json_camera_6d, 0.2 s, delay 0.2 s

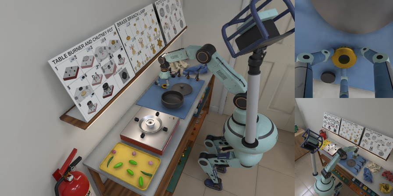R 147 -106 1624, 7 78 63, -62 52 -58, 50, tips 0 -33 146, 29 16 146, -28 17 146. Base. Camera 1791, -7 -78 -62
{"arm": {"position": [0.147, -0.106, 1.624], "rotation": [0.779, 0.348, -0.521, -0.622, 0.525, -0.581], "gripper": 0.050, "thumb": [0.000, -0.033, 0.146], "index": [0.029, 0.016, 0.146], "middle": [-0.028, 0.017, 0.146]}, "base": [0.000, 0.000, 0.000]}

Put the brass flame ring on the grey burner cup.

{"arm": {"position": [0.146, -0.110, 1.620], "rotation": [0.781, 0.370, -0.503, -0.623, 0.520, -0.585], "gripper": 0.035, "thumb": [0.000, -0.002, 0.132], "index": [-0.008, -0.005, 0.123], "middle": [0.008, -0.005, 0.122]}, "base": [0.000, 0.000, 0.000]}
